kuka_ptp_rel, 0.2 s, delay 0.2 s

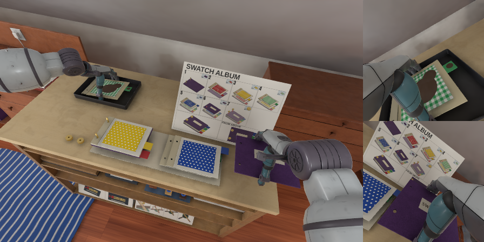R joints 85 73 -54 100 71 -59 17, 757 -478 132, -1 0 -100, 99 15 -1, 119, tips 22 -24 145, 30 140 147, 6 136 151. L joints 100 45 -80 80 51 -55 54, 925 285 21, 2 -9 -100, -99 -15 -1, 119, tips 21 20 147, 30 -139 148, 6 -139 149. Torso joints 407. Base. Camera 369 -301 672, 61 19 -77, 37 -92 7

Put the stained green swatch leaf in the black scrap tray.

L: SET_thumb({thumb_x -0.5, thumb_y 1.4, thumb_z -0.5})
L: SET_index({index_x 0.1, index_y -1.2, index_z -0.4})
